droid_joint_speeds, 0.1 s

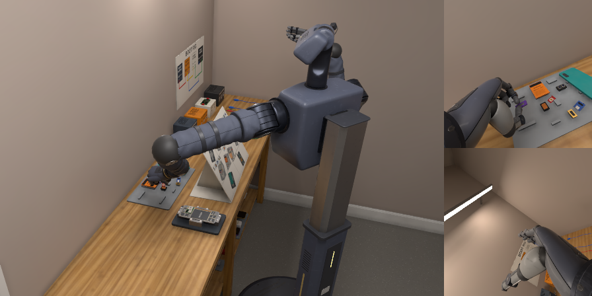R joints 35 34 18 129 48 -69 97, 526 -295 633, 63 77 11, 77 -64 5, 96, tips 15 -12 123, 21 106 124, 4 106 125, -13 107 122, -28 104 102. L joints 49 82 -97 113 -8 -45 137, 453 424 97, 33 -19 -92, -76 -63 -15, 0, tips 18 -34 106, 19 -55 108, 7 -45 64, -10 -42 57, -22 -41 52. Torso joints 826. Base. Camera -920 1058 1135, 71 -49 -50, -55 -83 4

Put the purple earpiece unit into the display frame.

[0.00, 0.00, 0.01, 0.02, 0.00, -0.01, 0.01, 0.00, 0.000, 0.000, 0.000, 0.000, 0.000, 0.000, 0.000, 0.000, 0.000, 0.000, 0.000, 0.000, 0.000, 0.000, 0.000, -0.18, 0.14, -0.11, 0.48, 0.23, -0.57, -0.38, 1.00, 0.000, 0.000, 0.000, 0.000, 0.000, 0.000, 0.000, 0.000, 0.000, 0.000, 0.000, 0.000, 0.000, 0.000, 0.000, 0.000, 0.000, 0.000, 0.00]
